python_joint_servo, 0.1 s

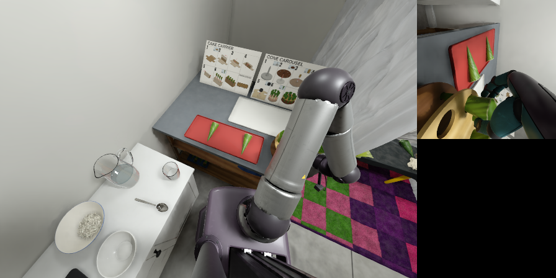R joints 14 46 -53 123 -95 -97 -45, 388 -179 141, 77 -4 -63, 3 100 -1, 39, tips 15 20 124, 24 72 125, 6 75 125, -10 43 56, -22 41 51. Torso joints 708. Base. Head 8 58. Camera 10 162 760, 52 7 -85, 14 -99 0
arm.servo_j([0.248, 0.807, -0.924, 2.148, -1.658, -1.687, -0.782])
arm.gripper.move(0.039)
arm.move_thumb(0.015, 0.020, 0.124)
arm.move_index(0.024, 0.072, 0.125)
arm.move_middle(0.006, 0.075, 0.125)
arm.move_ring(-0.010, 0.043, 0.056)
arm.move_little(-0.022, 0.041, 0.051)
torso.move(0.708)
base.move(0.000, 0.000, 0.000)
head.move(0.141, 1.012)

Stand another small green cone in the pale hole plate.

arm.gripper.move(0.055)
arm.move_thumb(0.015, 0.011, 0.124)
arm.move_index(0.024, 0.082, 0.125)
arm.move_middle(0.006, 0.082, 0.125)
arm.move_ring(-0.010, 0.042, 0.059)
arm.move_little(-0.022, 0.041, 0.054)
